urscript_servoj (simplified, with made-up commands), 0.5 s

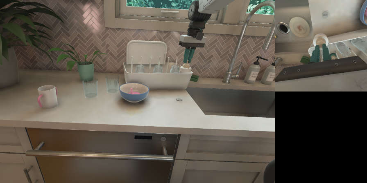R joints 2 16 92 1 66 -5, 849 -51 191, 11 1 -99, -5 100 0, 12. Camera 159 299 328, 90 -13 -41, -12 -99 5
servoj([0.0382, 0.2772, 1.6015, 0.0124, 1.1454, -0.0915])
rq_move(228)

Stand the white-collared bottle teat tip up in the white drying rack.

servoj([0.0322, 0.5490, 1.0901, 0.0088, 1.3785, -0.0912])
rq_move(232)
